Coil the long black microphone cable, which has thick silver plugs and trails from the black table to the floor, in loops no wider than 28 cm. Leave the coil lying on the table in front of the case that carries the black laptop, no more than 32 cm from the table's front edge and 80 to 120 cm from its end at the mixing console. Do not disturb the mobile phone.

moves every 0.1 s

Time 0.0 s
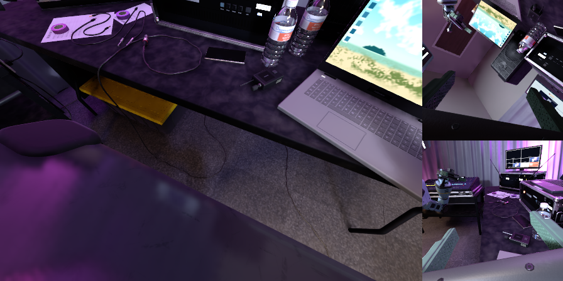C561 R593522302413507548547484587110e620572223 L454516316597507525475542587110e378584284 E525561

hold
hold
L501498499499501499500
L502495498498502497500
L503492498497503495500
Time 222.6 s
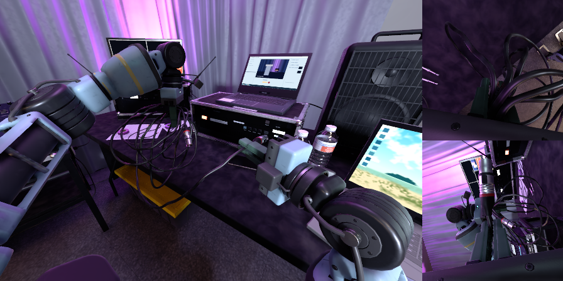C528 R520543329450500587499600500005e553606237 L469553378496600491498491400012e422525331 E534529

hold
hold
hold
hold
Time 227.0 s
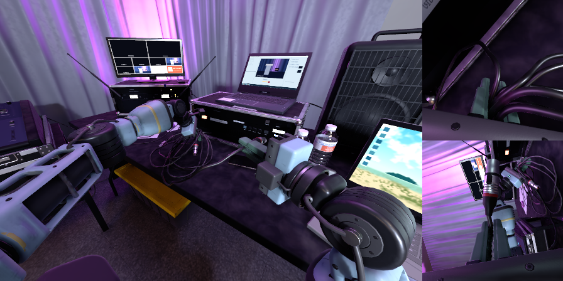C528 R519542329450500587500600500005e553606238 L488592425543583536498541409012e433547335 E534529

L504513505502497500500
hold
hold
hold
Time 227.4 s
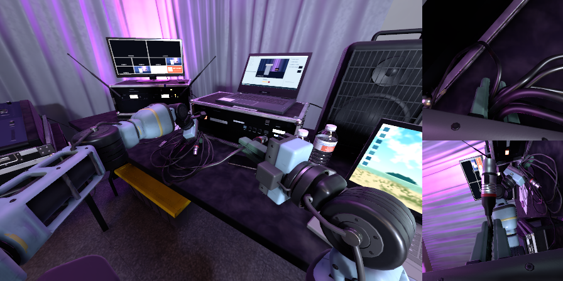C528 R519542329450500587500600500005e553606238 L489594426543582538499542409012e434549335 E534529

hold
hold
hold
hold
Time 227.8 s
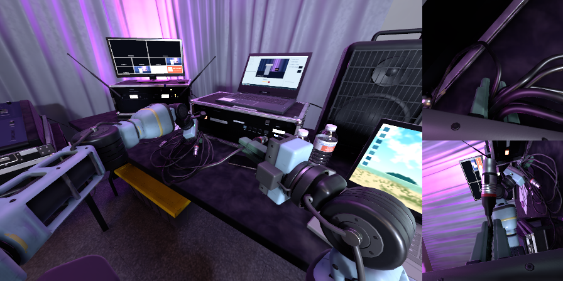C528 R519542329450500587500600500005e553606238 L489594426543582537499542409012e434549335 E534529

hold
hold
hold
hold
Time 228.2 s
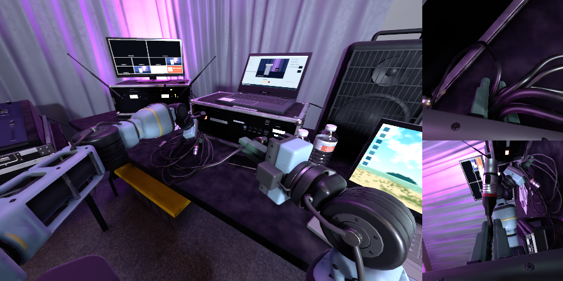C528 R519542329450500587500600500005e553606238 L489594426543582537499542409012e434549335 E534529

hold
hold
hold
hold
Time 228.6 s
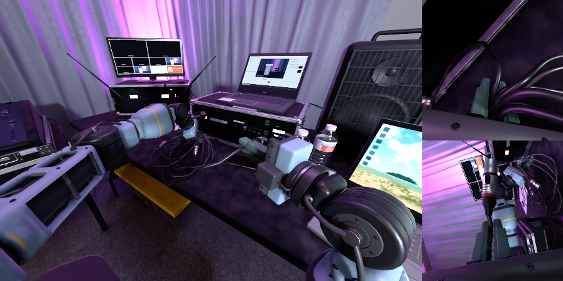C528 R519542329450500587500600500005e553606238 L489594426543582537499542409012e434549335 E534529

L503485494500500500500
L506469487499500499500
L506463481498500499500e482481496
L506466479496501499500e485482496
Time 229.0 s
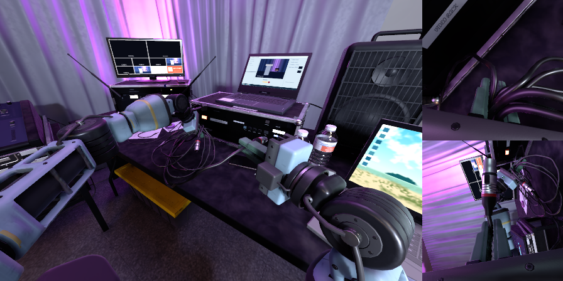C528 R520542329450500587500600500005e553606238 L491582420544583536499540408012e429545335 E534529

Re500500499 L505468477495501499500e487485497
L505469476494501499500e489487496
L505466475494502499500e491485496
Re500501499 L504472476494502500500e492488497
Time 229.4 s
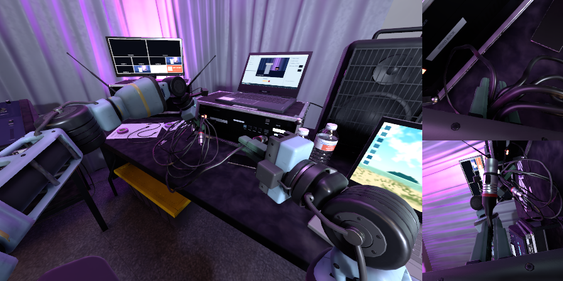C528 R519541328450500587500600500005e552605238 L493566409545584529498533406013e424536333 E534529

L502482485496501500500
L501492494
hold
hold
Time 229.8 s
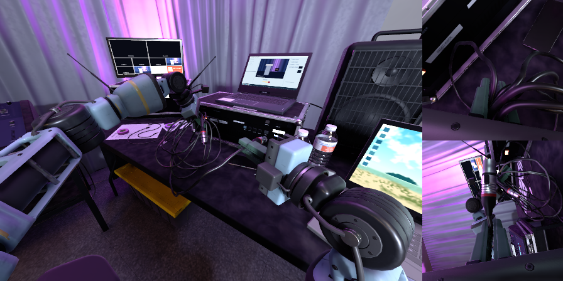C528 R519542329450500587499600500005e553606237 L494565407546585527497531405012e423536333 E534529

L500499500
hold
hold
hold
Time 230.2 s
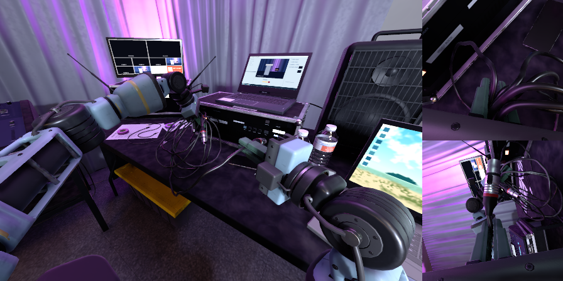C528 R519542329450500587500600500005e553606238 L494565407546585527497531405012e423536333 E534529

hold
hold
hold
hold
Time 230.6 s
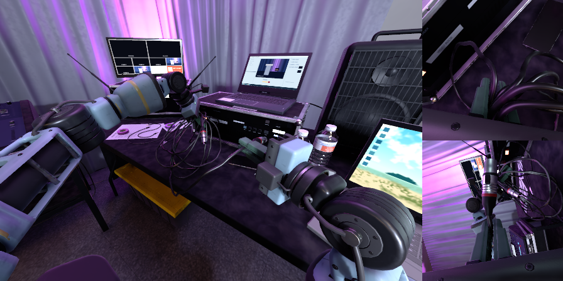C528 R519542329450500587500600500005e553606238 L494565407546585527497531405012e423536333 E534529

hold
hold
hold
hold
